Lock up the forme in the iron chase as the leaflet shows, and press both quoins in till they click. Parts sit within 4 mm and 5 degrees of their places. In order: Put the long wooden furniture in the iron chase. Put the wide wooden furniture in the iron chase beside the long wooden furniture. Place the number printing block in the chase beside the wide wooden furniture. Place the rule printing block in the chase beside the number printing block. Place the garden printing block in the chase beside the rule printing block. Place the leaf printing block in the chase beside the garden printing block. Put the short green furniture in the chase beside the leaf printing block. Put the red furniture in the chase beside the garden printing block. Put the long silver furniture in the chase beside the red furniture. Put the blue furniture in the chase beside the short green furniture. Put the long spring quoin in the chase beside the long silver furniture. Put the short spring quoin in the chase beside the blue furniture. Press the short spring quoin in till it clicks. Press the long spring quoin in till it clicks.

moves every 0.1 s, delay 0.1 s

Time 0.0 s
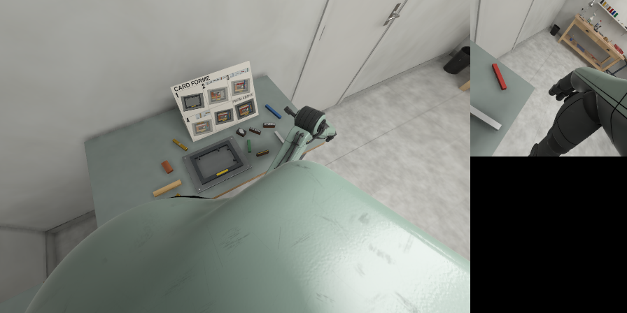C562 R587664357500600501587499549115t519487648i527625649m505626650r484626645e523654277 E451562

hold
E510493
E532478
E557461
E567454
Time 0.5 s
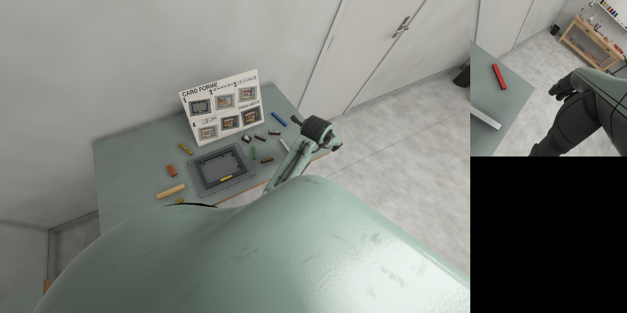C559 R596665350500600501590499543115t519487648i527625649m505626650r484626645e526655275 E456559

E554463
hold
hold
hold
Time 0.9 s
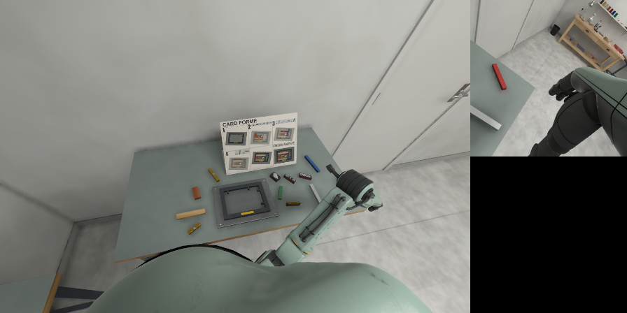C550 R619668326501600501597499523115t519487648i527625649m505626650r484626645e535658268 E468550

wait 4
Rm500498500
Ri497500500m500477498r500488501
Ri495500500m501448482r500451492
Ri493500499m502435455r502429465
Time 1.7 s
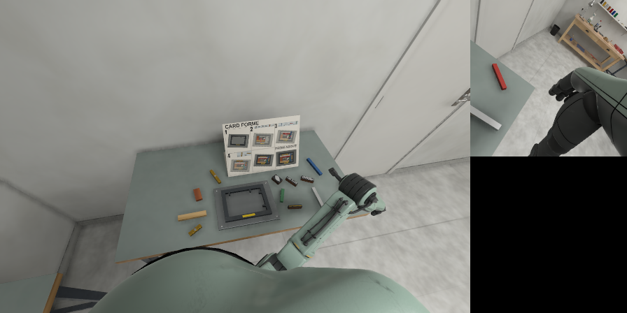C550 R620668325501600501598499522115t519487648i527625649m505620650r484624646e535658268 E469550

Rm502451449r503438437
Rm502478463r503470443
hold
Rm501498492r500500491
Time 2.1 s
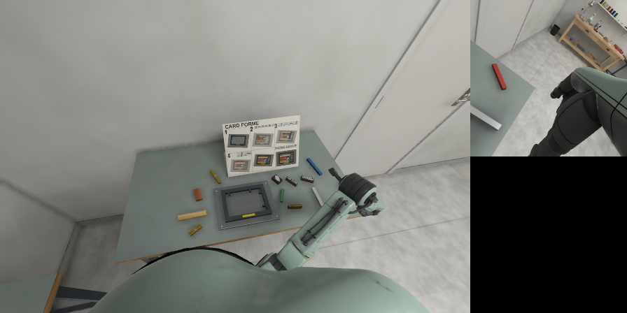C550 R620668325501600501598499522081t519487647i520621650m507554599r487548589e535658268 E469550

Ri499500500m500500494r500500498
R494500501500499500500t500503501i500497500
R486500502499498500500t500507501i500494500
R473501504499496500500t500510501i500491500
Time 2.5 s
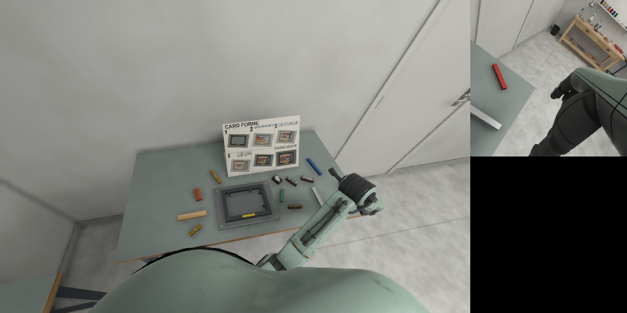C550 R619668325501600501597499523080t520487648i519620650m508553590r486548580e535658267 E469550

R459503507498493500500t500511501i500490500
R450505509497490500500t500511500i500490500
R447505510497489500500t500511500i500489498
R446506510497488500500t500510500i500489492
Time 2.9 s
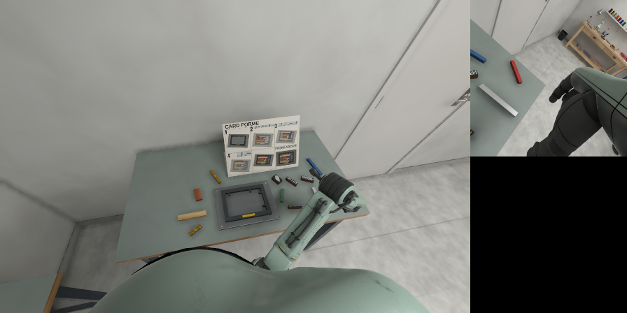C550 R603669328501600498595499532061t520500649i520607650m508553590r486548580e526662265 E469550

R446507510496487501500t500508497i501490486
R446508510496486501500t500509491i502491483
R446508510496486500500t501510485i502491488
R445508510496486500500t502510482i502491494
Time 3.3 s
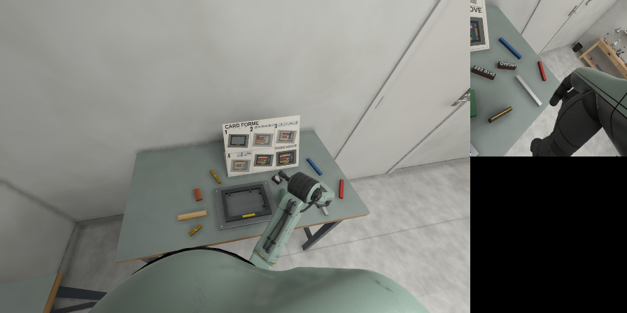C550 R579672332503600493587501550041t520513646i521593636m508553590r486548580e514665259 E469550

R445508510496485500500t502509488i501496499
R445509510496484499500t501509494i500497500
R445510510496484499500t500503499i500497500
R445510510496484499500t500501499
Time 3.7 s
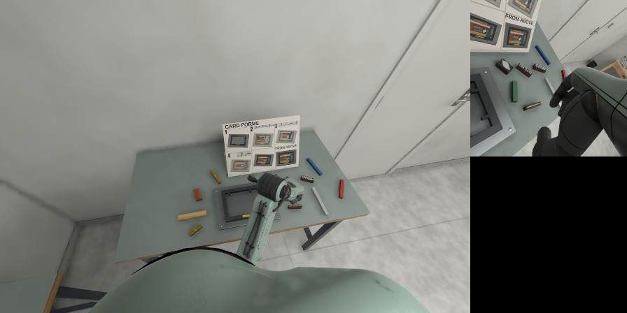C550 R552676336509599488571502570024t522526629i522585631m508553590r486548580e505667251 E469550

R446510509496484499500
R445510509496484498500t500503500
R445510510496484498500t500502499i500498499
R445510510497483498500t500507498i501493497m500500497r500500497
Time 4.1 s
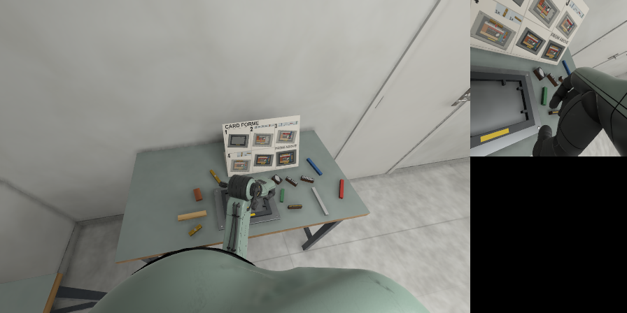C550 R528681340517597484553505585021t522527629i523582631m508553590r486548580e502667248 E469550

R445511510497483498500t500502500i500500499m500499500r500500499
R445511509497484498500t500502500i500498500m500500499
R445511509497485498500t500499501i499504502m500500502r500500502
R445511510498485497500r500500501
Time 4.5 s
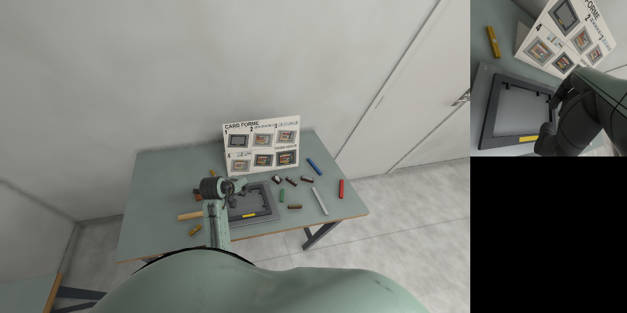C550 R508684343525596485533507594016t522531628i523580629m508552589r486548579e500667248 E469550

R445511510498485497500m500500501
R445512509498485498500
R445512509499485498500
R445512509499486498500
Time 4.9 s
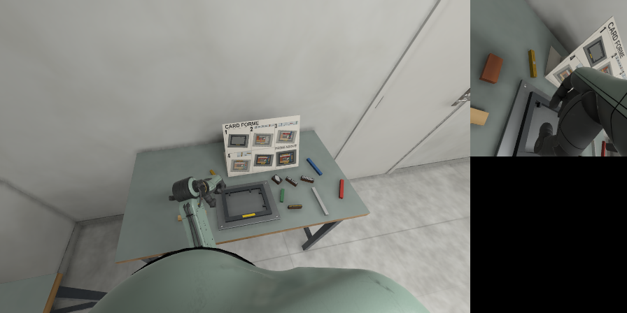C550 R484689347533593488512509599018t522530628i523582631m508552590r486548580e497667251 E469550

R445513509499487498500
R446513509500488498500
R446513509500489498500
R450513508500490498500
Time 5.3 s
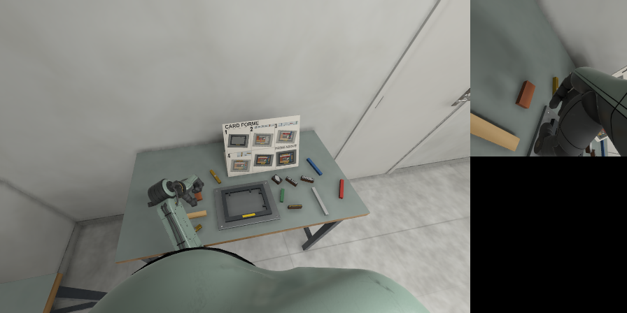C550 R461695350540591494493510599018t522530628i523582631m508552590r486548580e490665257 E469550

R458512507500492499500
R469510505500495500500
R479507504500497501500
R488505502500498501500
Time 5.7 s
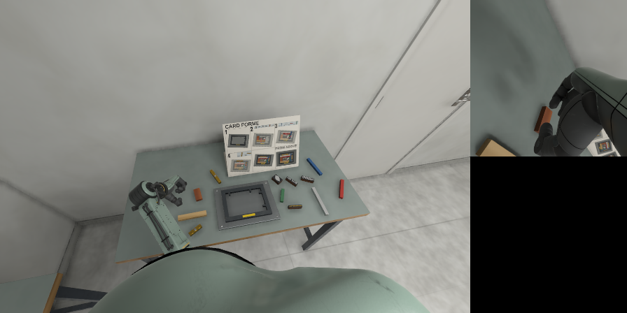C550 R443700353544590498482511598018t522530628i523582631m508552590r486548580e482663262 E469550

hold
hold
hold
B495500500
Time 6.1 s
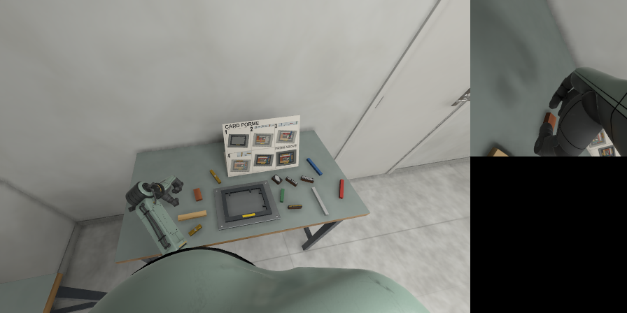C550 R439701354543590499480511597018t522530628i523582631m508552590r486548580e481663263 E469550

B484500500
B470500500
R502497497 B461500500
B458500500
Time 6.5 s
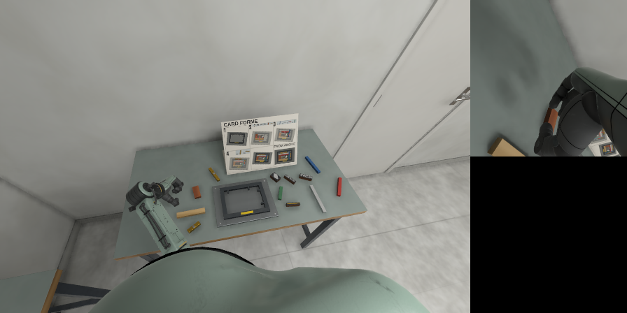C550 R440702353543590498480511597018t522530628i523582631m508552590r486548580e482662262 E469550

B464500500
R499502502 B475500500
hold
hold
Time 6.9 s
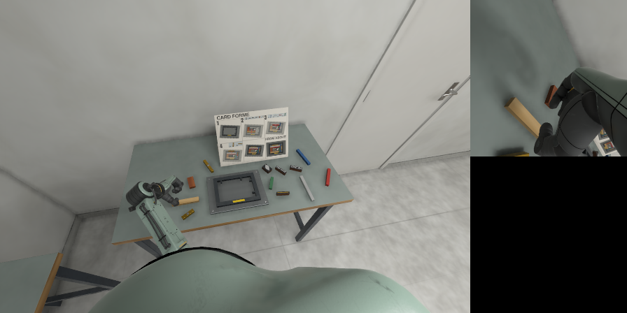C550 R439701354543590500480510597018t522530628i523582631m508552590r486548580e480663265 E468550

hold
hold
hold
hold
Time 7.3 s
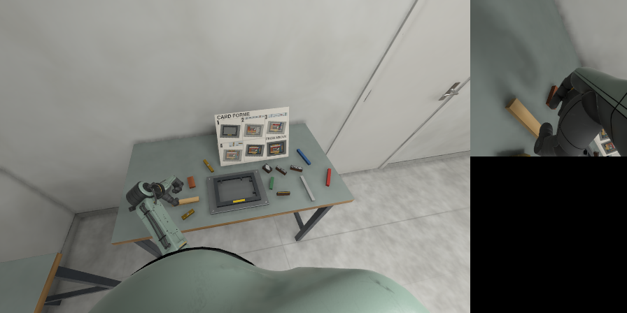C550 R439701354543590499480511597018t522530628i523582631m508552590r486548580e481663263 E469550

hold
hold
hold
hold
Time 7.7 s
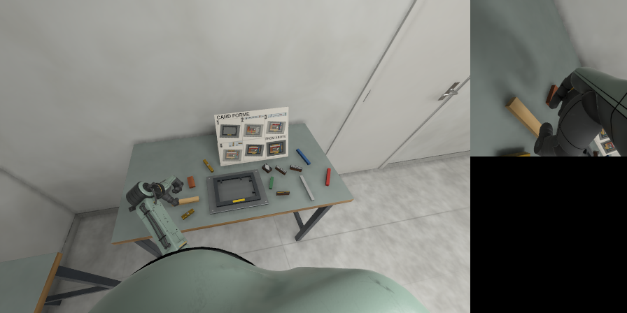C550 R439701354543590499480511597018t522530628i523582631m508552590r486548580e481663263 E469550

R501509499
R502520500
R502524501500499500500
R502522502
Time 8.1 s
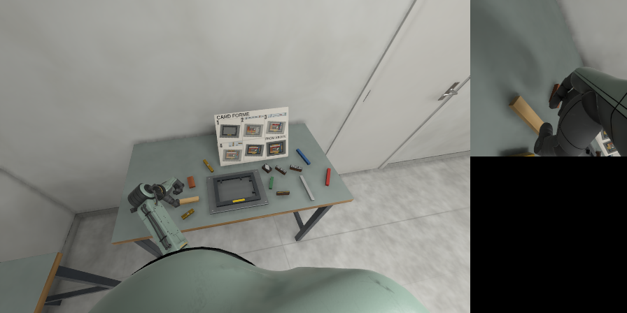C550 R440707354543590499480511597018t522530628i523582631m508552590r486548580e482663262 E469550

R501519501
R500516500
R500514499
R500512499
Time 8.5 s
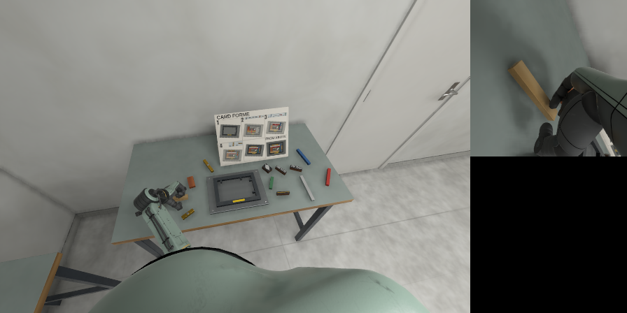C550 R440714355543590500479510597017t522530628i523581630m508552590r486548580e482663262 E469550

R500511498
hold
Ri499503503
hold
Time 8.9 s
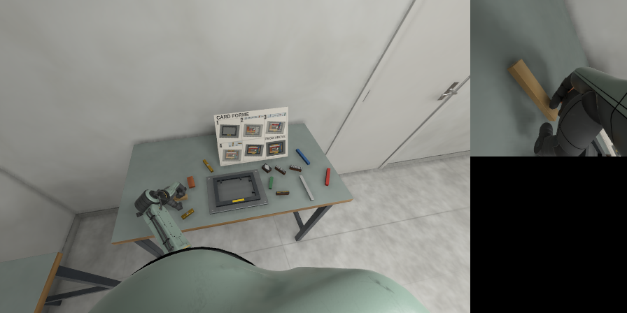C550 R439715355542591501480508598017t522530628i523580628m508552590r486548580e482664262 E469550

R500508497i499504504
R500501497i499505504
R500492498498499500500i499505504
R500485499502498504500i499504503
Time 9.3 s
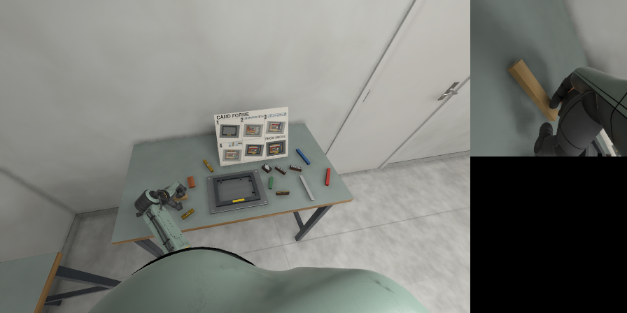C550 R440714355542591501479509597018t522530628i523582630m508552590r486548580e482664262 E469550

R499480500506497510500i500499500
R493478500508496513500i500497498
R485479501507497512500i501497498
R475485505501499503500
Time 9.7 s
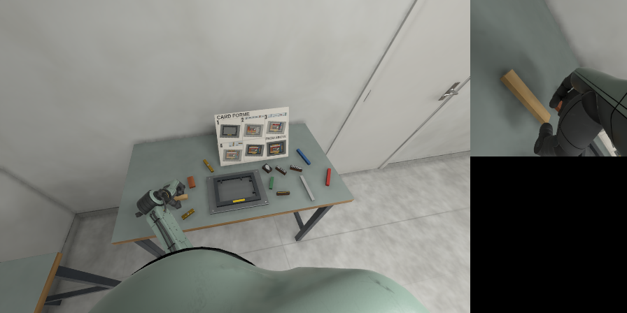C550 R438707355530595509475499597019t522530628i522584632m508552590r486548580e487665257 E469550

R469492509496502494500
R473501508493503489500
R483508505493503489500
R492511502495503491500
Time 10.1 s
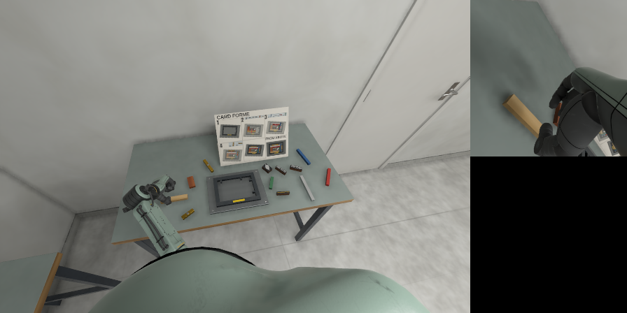C550 R427703357534594506476503597018t522530628i523582631m508552590r486548580e478662264 E469550

R497510500497502495500
R499506500498500498500
R500503500
R500500500500500500500
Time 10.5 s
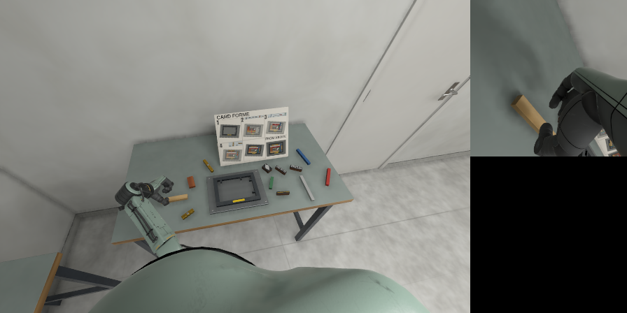C550 R425707357543590499479511597018t522530628i523582631m508552590r486548580e472659269 E469550

hold
R500501500
R500508500
R500516501501500500500
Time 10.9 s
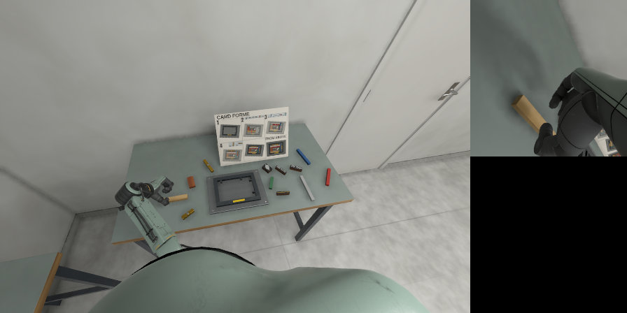C550 R425708357543590499480511597018t522530628i523582631m508552590r486548580e472659269 E469550

R500518501
R500516500
R500513499
R500511499
